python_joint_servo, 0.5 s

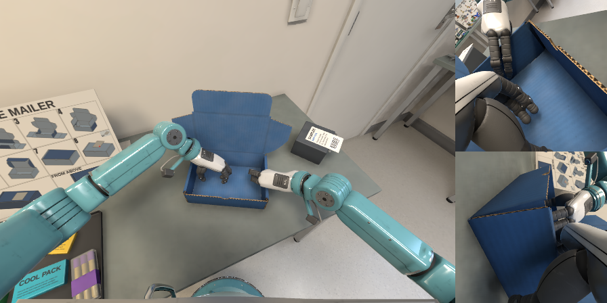R joints 14 37 -36 112 46 -35 -57, 460 -118 35, 61 8 -79, 13 97 19, 42, tips 16 18 124, 21 75 125, 4 75 126. L joints 47 22 -53 84 70 -70 -49, 458 46 27, -1 1 -100, 0 100 1, 48, tips 13 -13 125, 22 -79 126, 5 -73 125. Torso joints 311. Base. Head 0 52. Camera 143 0 580, 61 0 -79, 0 -100 0
right.servo_j([0.246, 0.648, -0.622, 1.951, 0.802, -0.617, -0.991])
right.gripper.move(0.042)
right.move_thumb(0.016, 0.018, 0.124)
right.move_index(0.021, 0.075, 0.125)
right.move_middle(0.004, 0.075, 0.126)
left.servo_j([0.814, 0.376, -0.917, 1.469, 1.222, -1.225, -0.858])
left.gripper.move(0.048)
left.move_thumb(0.013, -0.013, 0.125)
left.move_index(0.022, -0.079, 0.126)
left.move_middle(0.005, -0.073, 0.125)
torso.move(0.311)
base.move(0.000, 0.000, 0.000)
head.move(0.000, 0.908)

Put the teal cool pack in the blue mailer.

right.servo_j([0.487, 0.812, -0.487, 2.104, 1.183, -1.214, -0.546])
right.move_thumb(0.015, 0.018, 0.124)
right.move_middle(0.004, 0.075, 0.125)
left.servo_j([0.869, 0.552, -0.791, 1.746, 1.316, -1.374, -0.660])
left.gripper.move(0.037)
left.move_thumb(0.015, -0.021, 0.124)
left.move_index(0.021, -0.073, 0.125)
torso.move(0.312)
